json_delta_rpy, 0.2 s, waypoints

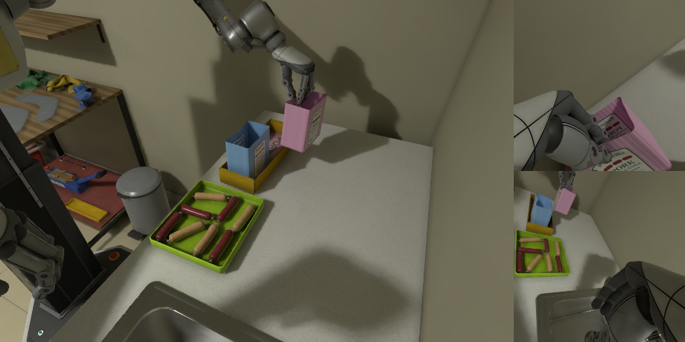R 579 -238 271, 0 0 -100, 70 71 0, 31, tips 15 27 134, 25 74 136, 6 74 135, -11 75 132. L 692 468 205, 11 -1 -99, -99 2 -11, 0, tips 17 -42 135, 25 -56 136, 7 -55 136, -12 -52 132. Base. Camera 929 -298 607, -33 69 -64, 91 42 -1

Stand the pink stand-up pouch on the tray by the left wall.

{"right": {"position": {"x": -0.2, "y": -0.3, "z": 0.1}, "rotation": {"roll": 0.1, "pitch": -0.1, "yaw": -0.4}, "thumb": {"thumb_x": -0.2, "thumb_y": 0.3, "thumb_z": 0.0}, "index": {"index_x": 0.0, "index_y": -0.9, "index_z": 0.0}, "middle": {"middle_x": 0.0, "middle_y": -0.4, "middle_z": 0.0}, "ring": {"ring_x": 0.0, "ring_y": -0.4, "ring_z": 0.0}}, "left": {"position": {"x": -34.4, "y": 25.0, "z": -1.2}, "rotation": {"roll": -0.1, "pitch": 0.3, "yaw": -0.7}, "thumb": {"thumb_x": 1.8, "thumb_y": -15.9, "thumb_z": -5.7}, "index": {"index_x": -2.5, "index_y": 10.2, "index_z": -4.0}, "middle": {"middle_x": -0.3, "middle_y": 6.0, "middle_z": -3.2}, "ring": {"ring_x": 0.0, "ring_y": 0.1, "ring_z": 0.0}}, "base": {"forward": 0.0, "left": 0.1, "turn_left": 0.0}}
